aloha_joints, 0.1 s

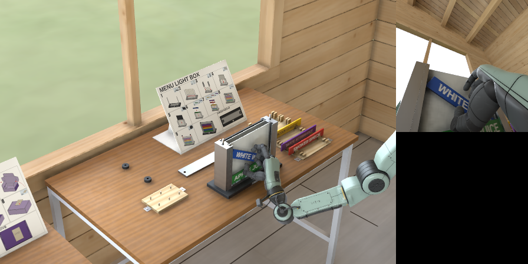R joints 26 23 45 -127 -85 156, 545 -453 120, 27 -96 2, -50 -12 86, 28, tips 22 24 129, 22 89 131, 7 52 90, -13 48 79. Torso joints 652. Base. Camera 1550 1085 1344, -39 -76 -52, -89 46 -1
[0.459, 0.410, 0.789, -2.219, -1.488, 2.723, 0.24, 0.022, 0.024, 0.129, 0.022, 0.089, 0.131, 0.007, 0.052, 0.090, -0.013, 0.048, 0.079, 0.652, 0.000, 0.000, 0.000]

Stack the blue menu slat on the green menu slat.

[0.478, 0.434, 0.750, -2.227, -1.481, 2.746, 0.24, 0.022, 0.024, 0.129, 0.022, 0.089, 0.131, 0.008, 0.051, 0.091, -0.013, 0.048, 0.080, 0.652, 0.000, 0.000, 0.000]
